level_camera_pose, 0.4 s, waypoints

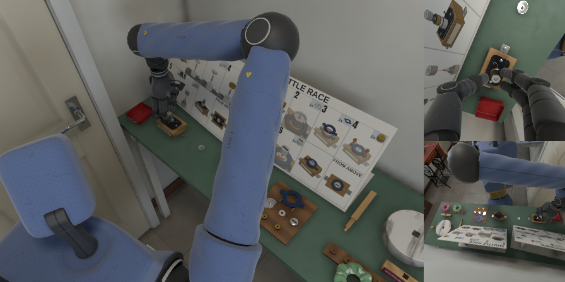R -218 844 884, 0 100 1, -41 1 -91, 22, tips 0 -23 176, 15 22 178, -15 21 178. Base. Camera 930, -5 76 65, 100 6 0
R446711471500600501459501409022t500500500i500500500m500500500 B500500500

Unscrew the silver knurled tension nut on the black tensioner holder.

R446711470500600500406500465023t500500501i500501500
